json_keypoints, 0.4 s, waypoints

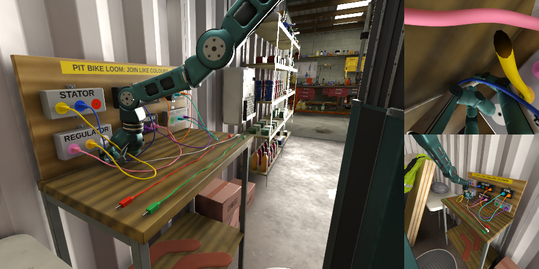R 661 38 9, 72 -5 -69, 69 -5 72, 21, tips 0 29 105, 12 7 152, -11 6 151. Base. Camera 203 560 267, 25 -93 -27, -97 -25 -2
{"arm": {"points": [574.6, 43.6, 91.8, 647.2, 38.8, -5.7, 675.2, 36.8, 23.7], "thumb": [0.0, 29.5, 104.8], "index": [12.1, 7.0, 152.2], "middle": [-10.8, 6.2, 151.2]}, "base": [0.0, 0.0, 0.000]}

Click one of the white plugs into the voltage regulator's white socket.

{"arm": {"points": [551.3, 44.5, 102.6, 629.1, 39.0, 10.5, 646.7, 37.7, 29.1], "thumb": [0.0, 29.4, 104.8], "index": [-4.0, -2.5, 142.1], "middle": [5.8, -4.0, 140.3]}}
